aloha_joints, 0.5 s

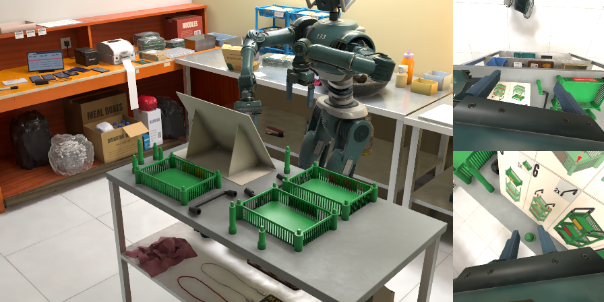R joints 94 -11 -121 59 -58 31 -19, 519 203 954, 15 55 -82, 97 -25 1, 37. L joints 99 77 -85 123 -81 100 -119, 356 321 1099, 1 -1 -100, -23 97 -1, 110. Torso joints 460. Base. Camera 1283 2043 1726, -31 -86 -40, -94 34 -1
[1.721, 1.335, -1.481, 2.146, -1.412, 1.740, -2.082, 1.00, 1.635, -0.200, -2.119, 1.023, -1.004, 0.545, -0.338, 0.34, 0.460, 0.000, 0.000, 0.000]

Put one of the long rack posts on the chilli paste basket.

[1.721, 1.335, -1.481, 2.146, -1.412, 1.740, -2.082, 1.00, 1.575, -0.213, -2.133, 0.980, -1.018, 0.522, -0.363, 0.34, 0.460, 0.000, 0.000, 0.000]
